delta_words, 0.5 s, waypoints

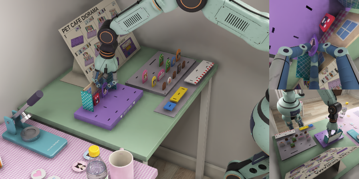R -156 911 1358, -16 98 10, -86 -18 48, 13, tips 0 -16 147, 12 8 146, -12 7 146. Base. Camera 981, -2 57 82, 100 4 0

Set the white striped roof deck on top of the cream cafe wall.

R right 9 up 37 near 2 open 6t500498500i503501500m496501500
